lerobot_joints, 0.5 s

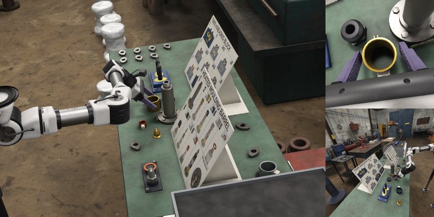R joints 7 82 -95 88 -138 93 102, 821 294 37, 62 -21 -76, -33 -94 -1, 72. Torso joints 616. Base. Camera 301 -1453 1166, 26 80 -54, 93 -36 -10
{"j1.pos": 7.2, "j2.pos": 82.0, "j3.pos": -94.8, "j4.pos": 88.3, "j5.pos": -137.8, "j6.pos": 92.8, "j7.pos": 102.0, "grip.pos": 66, "t1.pos": 615.9, "forward.pos": 0.0, "left.pos": 0.0, "turn_left.pos": 0.0}

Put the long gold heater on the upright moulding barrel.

{"j1.pos": 7.5, "j2.pos": 81.9, "j3.pos": -94.7, "j4.pos": 88.5, "j5.pos": -137.6, "j6.pos": 92.5, "j7.pos": 101.8, "grip.pos": 42, "t1.pos": 615.9, "forward.pos": 0.0, "left.pos": 0.0, "turn_left.pos": 0.0}
